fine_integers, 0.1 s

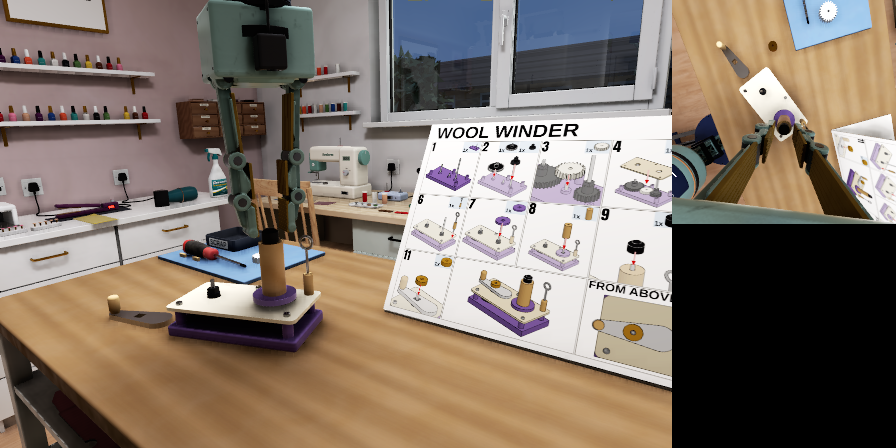R 636 54 163, 0 0 -100, 83 -55 0, 36. Base. Camera 208 -296 270, 84 49 -22, 50 -87 -4
63566,5431,16316,-27658,-14829,30,3612,0,0,0

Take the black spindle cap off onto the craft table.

63566,5431,15316,-27669,-14834,-13,3615,-15,12,-2
